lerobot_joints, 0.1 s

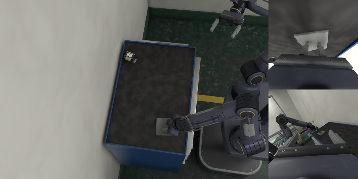R joints -16 -29 -48 105 47 93 104, 271 -302 328, 44 89 -7, 84 -44 -32, 110. L joints 119 -39 115 116 51 21 -48, 503 145 18, 51 -8 -86, 17 99 0, 30. Torso joints 517. Camera 471 589 1667, 14 -36 -92, -98 -16 -8
{"right_j1.pos": -16.5, "right_j2.pos": -29.5, "right_j3.pos": -47.6, "right_j4.pos": 105.0, "right_j5.pos": 46.9, "right_j6.pos": 92.7, "right_j7.pos": 103.8, "right_grip.pos": 100, "left_j1.pos": 119.2, "left_j2.pos": -38.8, "left_j3.pos": 115.3, "left_j4.pos": 115.7, "left_j5.pos": 50.5, "left_j6.pos": 21.5, "left_j7.pos": -47.6, "left_grip.pos": 27, "t1.pos": 517.5}

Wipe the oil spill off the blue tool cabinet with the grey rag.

{"right_j1.pos": -16.6, "right_j2.pos": -29.3, "right_j3.pos": -47.7, "right_j4.pos": 104.8, "right_j5.pos": 47.0, "right_j6.pos": 92.7, "right_j7.pos": 103.8, "right_grip.pos": 100, "left_j1.pos": 115.8, "left_j2.pos": -38.7, "left_j3.pos": 114.2, "left_j4.pos": 118.9, "left_j5.pos": 50.4, "left_j6.pos": 20.7, "left_j7.pos": -46.3, "left_grip.pos": 28, "t1.pos": 517.0}
